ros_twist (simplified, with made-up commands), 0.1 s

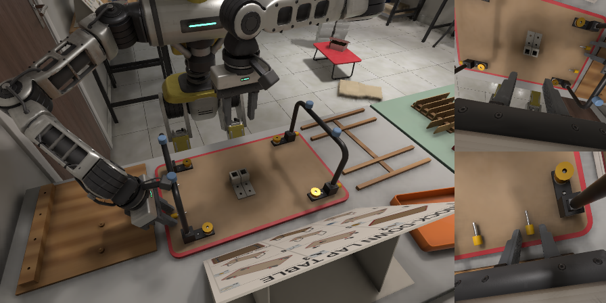R 463 -186 28, -2 42 -91, 100 6 0, 30. L 386 18 240, 0 0 -100, 6 -100 0, 45. Base. Camera 813 -124 591, -67 17 -72, 27 96 -2

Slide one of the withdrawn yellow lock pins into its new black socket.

right_twist: {linear: {x: 0.000, y: 0.000, z: 0.000}, angular: {x: 0.00, y: 0.00, z: 0.00}}
right_gripper: {position: 0.000}
left_twist: {linear: {x: 0.000, y: 0.000, z: 0.000}, angular: {x: 0.00, y: 0.00, z: 0.00}}
left_gripper: {position: 0.045}
cmd_vel: {linear: {x: 0.000, y: 0.000}, angular: {z: 0.00}}
